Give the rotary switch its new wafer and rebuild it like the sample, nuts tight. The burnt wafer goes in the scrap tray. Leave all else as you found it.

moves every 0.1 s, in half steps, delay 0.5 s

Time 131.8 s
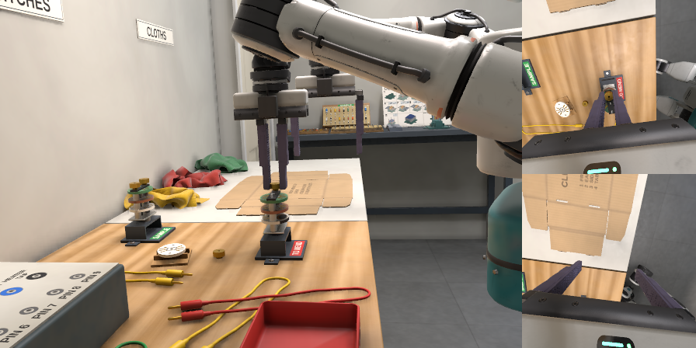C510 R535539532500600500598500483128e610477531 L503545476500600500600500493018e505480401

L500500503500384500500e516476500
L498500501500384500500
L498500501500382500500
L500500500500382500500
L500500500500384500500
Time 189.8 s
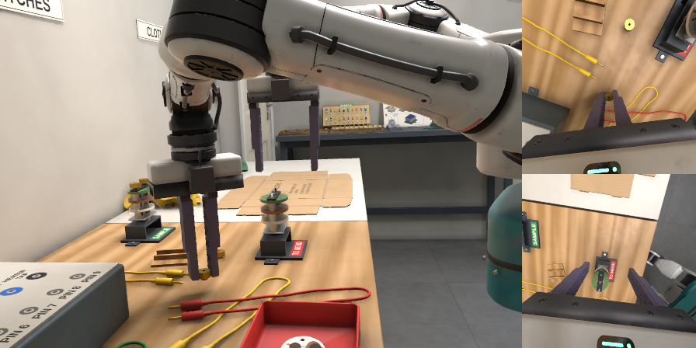C510 R511538486499600500598501482094e582473510 L474566427500600500591500541018e493485356

R545500586 L540454570502394499500e531460568
R544500582500500500504 L540460570502396499500
R535500567 L544468575500396500500
R524500547 L545476579500396500500
R511500524 L545484579501396502500
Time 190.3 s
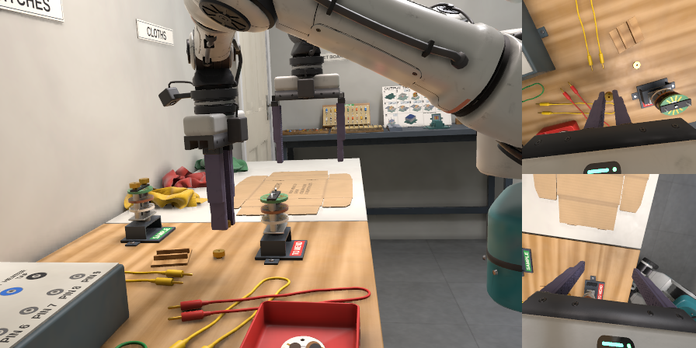C510 R524539511499600500598500482114e598474524 L483551442500600500523500597018e498473369

R503500508 L542492576501398502500
L534506560500406500500
L524520540502420499500
L511518520502450499500
L502508506500482500500
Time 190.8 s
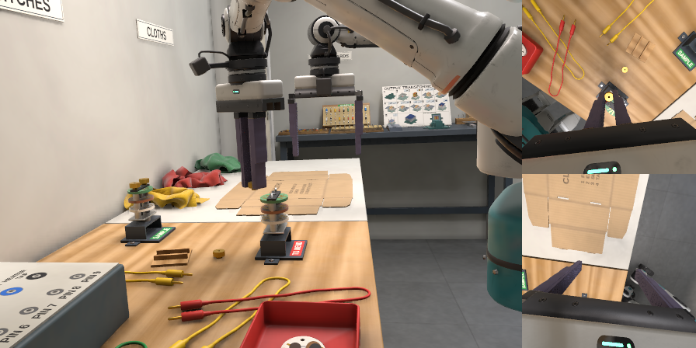C510 R535539531499600499598501483128e610477531 L495541463500600500430501571018e508464389

L500502500501496502500
hold
hold
hold
L499502498
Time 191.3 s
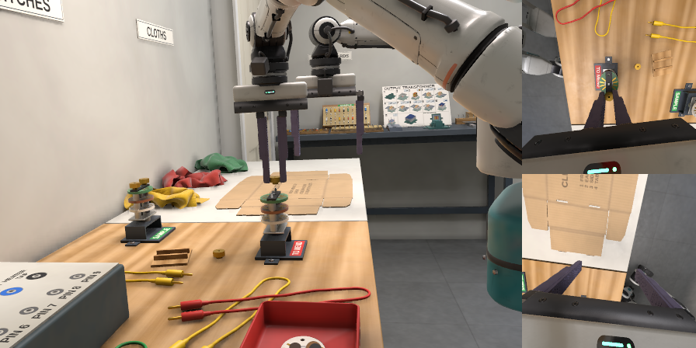C510 R535539532500600500598500483128e610478532 L503542476500600500400500502018e517463404

hold
L499508498
L500512500
L500512500
L500508500
